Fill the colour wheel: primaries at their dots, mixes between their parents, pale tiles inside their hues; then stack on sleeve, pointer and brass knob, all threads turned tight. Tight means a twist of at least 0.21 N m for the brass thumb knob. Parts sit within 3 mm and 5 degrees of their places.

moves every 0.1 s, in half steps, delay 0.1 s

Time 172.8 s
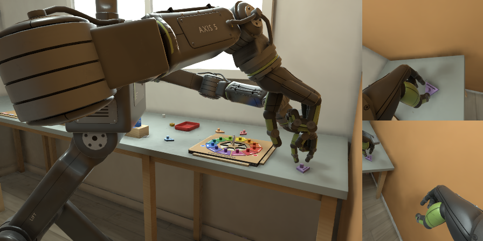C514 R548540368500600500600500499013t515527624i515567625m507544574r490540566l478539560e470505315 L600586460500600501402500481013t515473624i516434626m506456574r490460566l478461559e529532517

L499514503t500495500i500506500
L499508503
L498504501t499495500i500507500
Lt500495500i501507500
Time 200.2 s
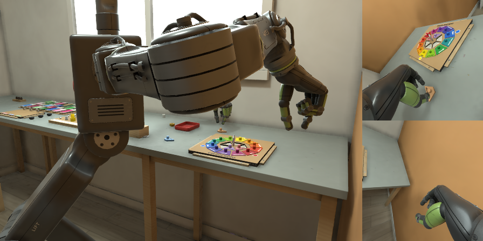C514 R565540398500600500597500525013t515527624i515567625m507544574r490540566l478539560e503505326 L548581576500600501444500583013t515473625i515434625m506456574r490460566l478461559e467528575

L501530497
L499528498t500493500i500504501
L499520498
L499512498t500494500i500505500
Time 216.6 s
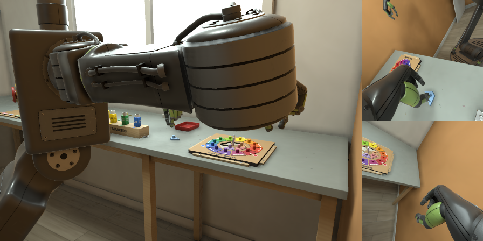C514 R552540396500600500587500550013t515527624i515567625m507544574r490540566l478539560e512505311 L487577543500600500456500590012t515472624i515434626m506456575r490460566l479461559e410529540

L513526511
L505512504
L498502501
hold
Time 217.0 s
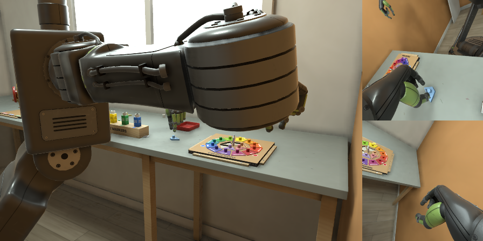C514 R552540396500600500587500550013t515527624i515567625m507544574r490540566l478539560e512505311 L490582545500600500460500592012t515472624i515434626m506456575r490460566l479461559e416531539

hold
hold
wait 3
L501510497500502500500
L501522497500504500500
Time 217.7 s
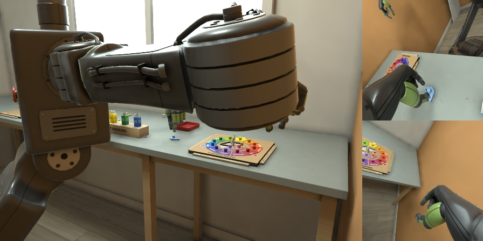C514 R552540396500600500587500550013t515527624i515567625m507544574r490540566l478539560e512505311 L490582545500600500460500592012t515472624i515434626m506456575r490460566l479461559e416531539

L501530497
L501530497t500494500i500506500
L499522498
L497512499t500494500i501506500
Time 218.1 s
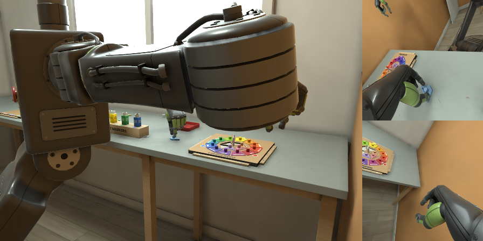C514 R552540396500600500587500550013t515527624i515567625m507544574r490540566l478539560e512505311 L490588545500600500461500592008t515469625i515437626m506456575r490460566l479461559e418533538

Lt500495500i501506500
Lt500495500i501506500
Lt500498499i500503499
Lt501494498i501507497m500500498r500500498l500500499
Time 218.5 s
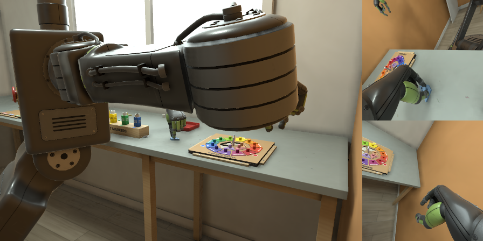C514 R552540396500600500587500550013t515527624i515567625m507544574r490540566l478539560e512505311 L490589545500600500461500592001t515465625i516442627m506456575r490460566l479461559e418534537

Lt501491496i501509496m500500497r500500497l501500497
Lt501491497m500500497r500500497
L499494498t501490497m500500497r500500497l501499497
L502472496499496498500t501491498m500500497r500500497
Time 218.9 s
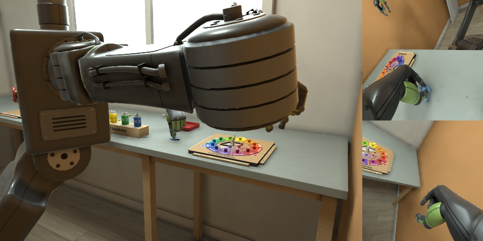C514 R552540396500600500587500550013t515527624i515567625m507544574r490540566l478539560e512505311 L490589545500600500461500592000t515465624i516443625m506456572r490460563l479461556e418534537

L507446496499488498500m500500497r500500497l500500498
L516428488502472499500m500500497r500500497l500500498e479472512
L530426480502456499500e475470513
L539448472502440499500m500500497r500499497l500499498
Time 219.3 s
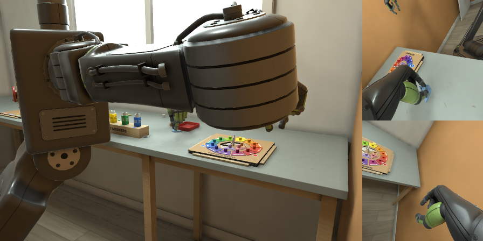C514 R552540397500600500587500550013t515527624i515567625m507544574r490540566l478539560e512505310 L493578543500600501448500585000t515465624i516443625m506456568r490460559l479460554e415531539

L546476468502430499500
L550492468502426499500m500500497l500499498
L550498468502426499500m500500497r499499499
L549498466502426499500
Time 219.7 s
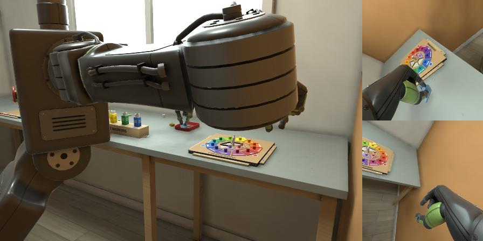C514 R552540396500600500587500550013t515527624i515567625m507544574r490540566l478539560e512505311 L504573537500600503413498549000t515465624i516443625m507456565r490459557l478459551e410528540

L551498465503426498500
L552498466503426498500m500499499r500498499
L552498466502426499500
L553496468503424501500
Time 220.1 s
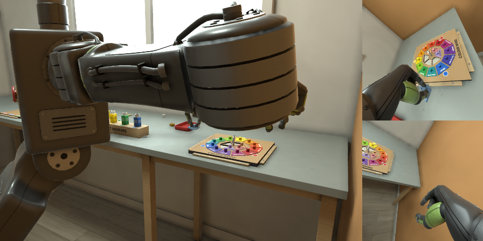C514 R552540396500600500587500550013t515527624i515567625m507544574r490540566l478539560e512505311 L515573530498600505400499496001t515465624i516443625m507455563r490457556l478459551e415529539

L553496468503424501500e589508473
L552498469503424501500
L553496471504424502500
L553496471504424502500
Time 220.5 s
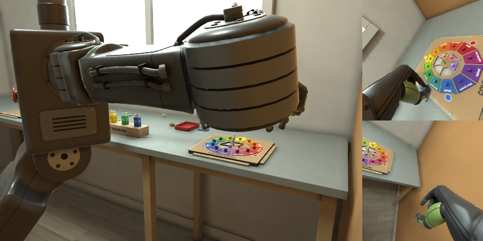C514 R552540396500600500587500550013t515527624i515567625m507544574r490540566l478539560e512505311 L527573523495600505417498444001t515465624i516443625m507455563r490457556l478459551e433531533

L552498469502426503500
L546500472502430503500
L545500473502434503500
L536514478500444504500
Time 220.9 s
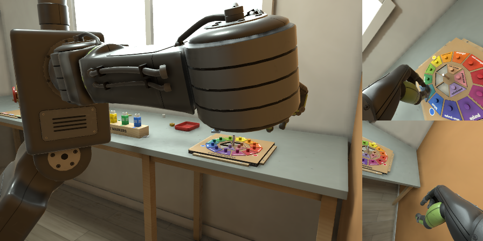C514 R552540396500600500587500550013t515527624i515567625m507544574r490540566l478539560e512505311 L538573516491600502458498409001t515465624i516443625m507455563r490457556l478459551e456532518

L527528484499456503500
L516540488500470500500
L509540492500482500500
L503528498500492500500
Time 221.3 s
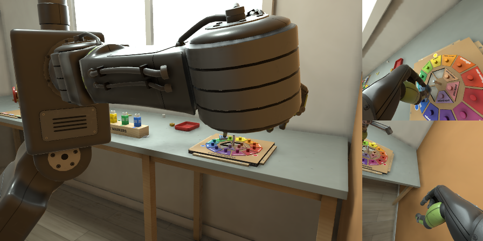C514 R552540396500600500587500550013t515527624i515567625m507544574r490540566l478539560e512505311 L544580513489599499486498401001t515465624i516443625m507455563r490457556l478459551e469531502

L502514499
hold
L497500499500500500500
hold
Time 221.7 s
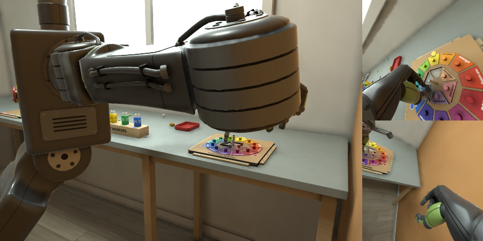C514 R552540396500600500587500550013t515527624i515567625m507544574r490540566l478539560e512505311 L545583512489599499488498401001t515465624i516443625m507455563r490457556l478459551e470533499

hold
L497496502
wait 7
L497498502
hold
hold
L496498500
hold
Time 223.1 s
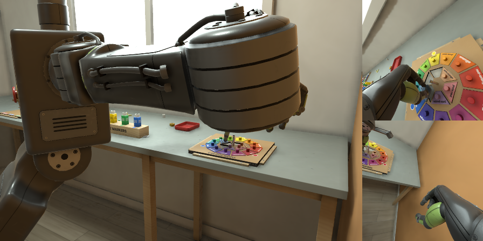C514 R552540396500600500587500550013t515527624i515567625m507544574r490540566l478539560e512505311 L545583513488599499489498401001t515465624i516443625m507455563r490457556l478459551e470532499

hold
hold
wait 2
L499506498503504501500
L500514496505508504500
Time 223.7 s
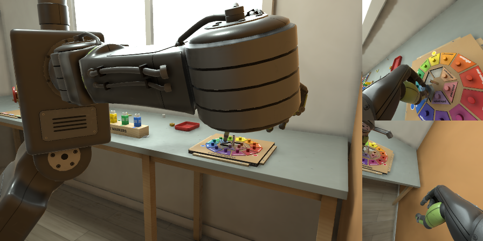C514 R552540396500600500587500550013t515527624i515567625m507544574r490540566l478539560e512505311 L544583513488599499488498401001t515465624i516443625m507455563r490457556l478459551e470533499

L500514496
L499510498
L501506502
L501502502
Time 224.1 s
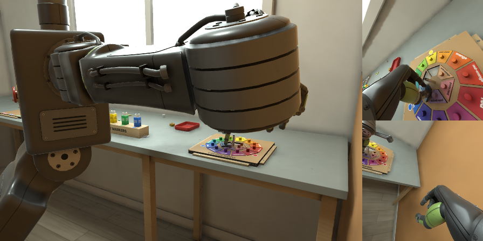C514 R552540396500600500587500550013t515527624i515567625m507544574r490540566l478539560e512505311 L545586512486599502485499401001t515465624i516443625m507455563r490457556l478459551e471534497

L498500501499500491500e490500515
L493500500500500481500
L489502502499500482500i501507498
L489502502499500487500t501495498i501504499m500501502r500501501l500500501
